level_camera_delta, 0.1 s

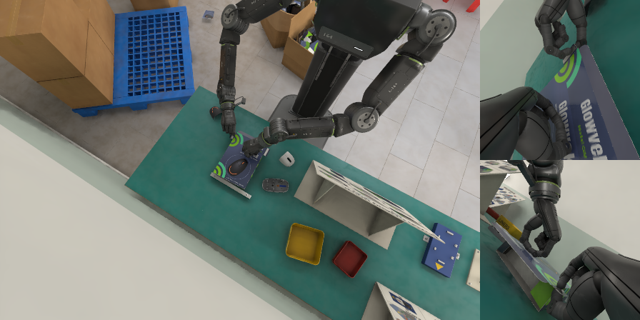R -36 953 414, 7 73 -68, 8 -69 -72, 0, tips 16 31 90, 17 42 87, 5 38 53, -9 36 47, -19 35 43. L 38 954 325, -4 94 -34, 100 1 -8, 0, tips 14 -33 89, 17 -41 89, 6 -38 52, -8 -37 46, -18 -35 42. Base. Camera 1776, -1 95 30, 100 1 0

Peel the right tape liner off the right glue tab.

R497501506500500500500t502517487i500496502m500500500r500500500l500500500 L502509499500500499500t501498500i500502500m500501504r500502503l501501503 B500500500
